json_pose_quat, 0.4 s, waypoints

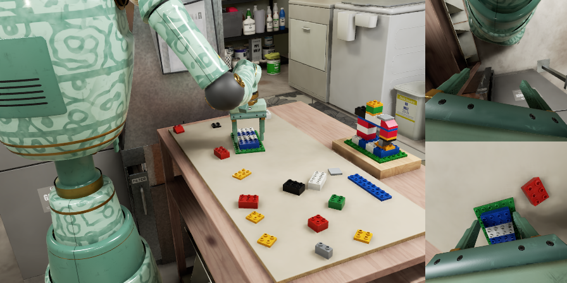R 258 -465 803, 1 0 -100, -9 100 0, 72. L 244 32 789, 0 0 -100, 0 100 0, 110. Base. Camera -903 -473 1321, 91 10 -41, 7 -99 -8
{"right": {"position": [0.258, -0.465, 0.803], "rotation": [0.003, -0.047, 0.999, 0.002], "gripper": 0.072}, "left": {"position": [0.244, 0.032, 0.789], "rotation": [0.000, 0.000, -1.000, 0.000], "gripper": 0.110}, "base": [0.000, 0.000, 0.000]}

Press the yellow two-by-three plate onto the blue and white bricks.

{"right": {"position": [0.222, -0.461, 0.849], "rotation": [0.005, 0.083, 0.997, 0.001], "gripper": 0.037}}
